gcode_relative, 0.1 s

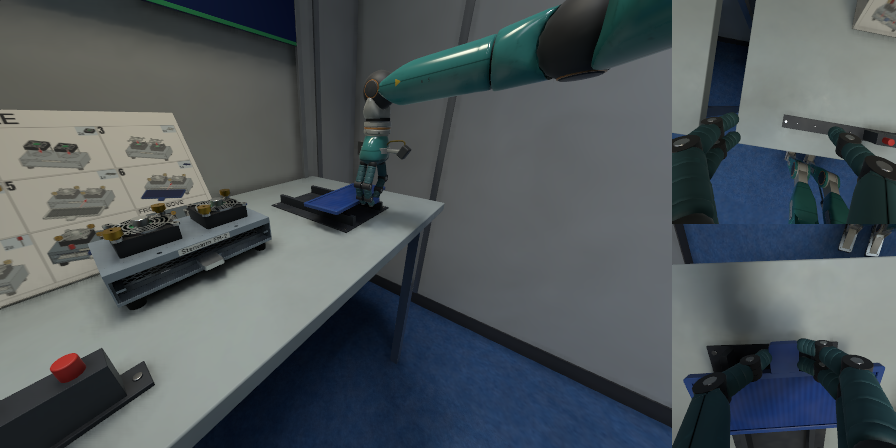R 534 -482 72, 0 1 -100, -20 98 0, 26, tips 0 -21 145, 12 21 146, -12 21 146. L 372 335 196, 28 7 -96, 30 -96 1, 98, tips 0 58 146, 12 -57 147, -12 -57 146. Base. Head -40 25. Camera 178 -60 251, 69 -59 -42, -65 -76 0

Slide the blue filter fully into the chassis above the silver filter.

T1 G91 G1 X-6.6 Y20.8 Z3.6 A-0.7 B-2.8 C-0.3 S10.8
T2 G91 G1 X0.0 Y0.0 Z0.0 A0.0 B0.0 C0.0 S99.1
